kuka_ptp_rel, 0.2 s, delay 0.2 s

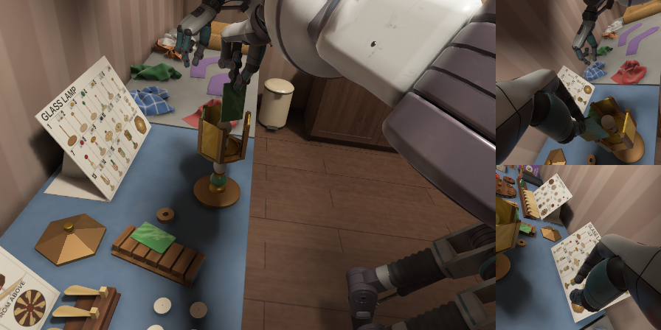R joints 108 66 -65 83 107 -68 -35, 801 -438 1070, 7 7 -100, 66 75 10, 3, tips 21 41 153, 24 75 155, 9 54 93. L joints 149 29 -101 115 84 -51 48, 641 -125 1163, 6 -6 -100, -70 71 -9, 0, tips 21 -47 152, 25 -66 155, 9 -56 79. Torso joints 407. Base. Camera 618 588 1481, -4 -79 -61, -99 -6 14

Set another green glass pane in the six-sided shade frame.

R: PTP_REL {A1 0.00, A2 0.07, A3 0.01, A4 0.08, A5 0.02, A6 0.01, A7 0.02}
R: GRIP(3.7)
L: PTP_REL {A1 -0.06, A2 0.14, A3 0.04, A4 0.42, A5 -0.58, A6 0.22, A7 0.53}
